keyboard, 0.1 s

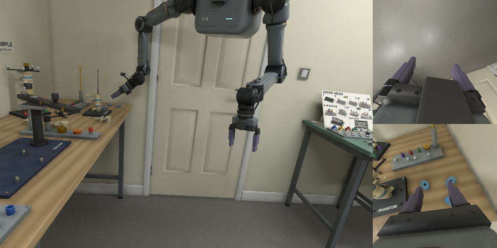R -466 304 1508, -77 64 2, 3 0 100, 62. L 276 329 860, 9 99 -6, -79 11 61, 94. Base. Camera 1213, 3 29 96, 99 -11 0

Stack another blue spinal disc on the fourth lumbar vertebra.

R> d3 f4 w12 e3
